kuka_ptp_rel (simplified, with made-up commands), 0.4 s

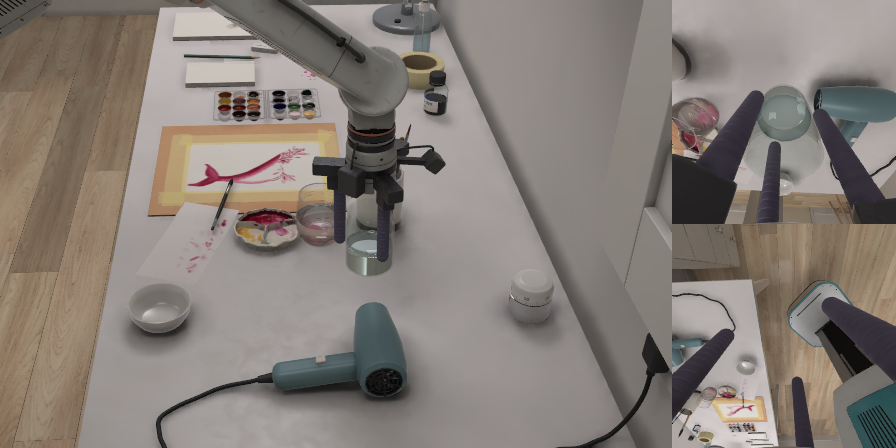R joints 129 23 78 112 95 98 -128, 434 26 315, 0 0 -100, 0 -100 0, 116. L joints 129 12 -42 87 50 -58 19, 552 608 124, 2 2 -100, 89 -45 1, 68. Torso joints 675. Camera 1203 -258 889, -52 64 -57, 76 65 2

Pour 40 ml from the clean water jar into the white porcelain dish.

R: PTP_REL {A1 0.04, A2 -0.03, A3 0.01, A4 -0.10, A5 0.03, A6 0.08, A7 -0.09}
L: PTP_REL {A1 8.20, A2 -4.74, A3 2.27, A4 15.74, A5 4.41, A6 2.03, A7 1.61}
L: GRIP(60.1)
